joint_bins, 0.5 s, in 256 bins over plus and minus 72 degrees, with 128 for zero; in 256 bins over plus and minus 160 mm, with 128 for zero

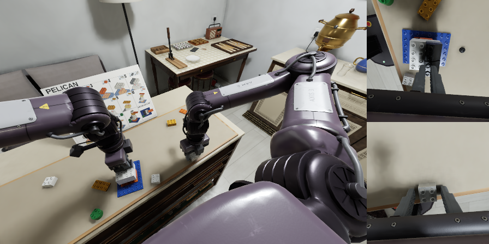R joints 111 64 -126 130 -71 -4 -22, 349 -255 32, 0 0 -100, -11 -99 0, 49. L joints 116 12 -113 104 -67 20 76, 425 1 117, 0 0 -100, 97 -26 0, 9. Torso joints 709. Base. Camera 122 -46 580, 56 -38 -73, -56 -83 0

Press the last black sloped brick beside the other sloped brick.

128 128 128 127 128 128 128 113 125 127 127 126 128 128 127 0 128 128 128 128
